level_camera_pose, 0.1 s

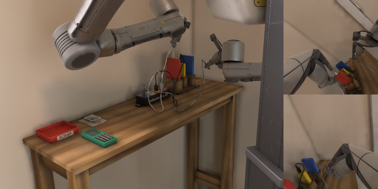R 268 327 1343, -54 57 62, 70 -10 70, 0, tips 17 42 134, 17 61 136, 7 49 68, -11 46 61. L 124 209 1260, -4 88 48, -47 41 -78, 10, tips 16 -32 134, 17 -69 135, 7 -47 81, -11 -43 71. Base. Camera 449, -1 31 95, 100 4 0
R567582586446557562570490570000t500500500i500500500m500500500r500500500 L531552565496588548453541422010t500500500i500500500m500500500r500500500 B500500500

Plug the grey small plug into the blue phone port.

R567580585443555561568490573000t500506499i501492498 L533552568499591541465538414010t501500500r500500499
